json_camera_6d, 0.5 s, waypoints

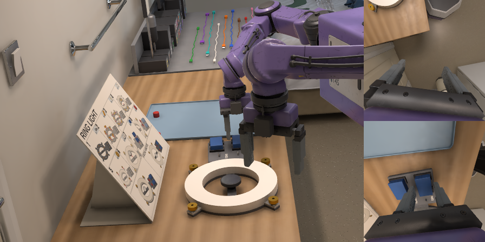R 171 41 1842, 10 95 30, 99 -8 -7, 47. L 181 82 1196, 11 90 41, 87 11 -48, 94. Base. Camera 868, -12 -90 -41
{"right": {"position": [0.171, 0.041, 1.842], "rotation": [0.045, -0.310, 0.950, 0.994, -0.084, -0.074], "gripper": 0.047}, "left": {"position": [0.181, 0.082, 1.196], "rotation": [0.478, -0.415, 0.774, 0.871, 0.109, -0.480], "gripper": 0.094}, "base": [0.000, 0.000, 0.000]}

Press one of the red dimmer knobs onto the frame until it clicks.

{"right": {"position": [0.168, 0.022, 1.837], "rotation": [0.031, -0.424, 0.905, 0.992, -0.096, -0.079], "gripper": 0.047}, "left": {"position": [0.181, 0.082, 1.196], "rotation": [0.478, -0.415, 0.774, 0.871, 0.109, -0.480], "gripper": 0.094}, "base": [0.000, 0.000, 0.000]}
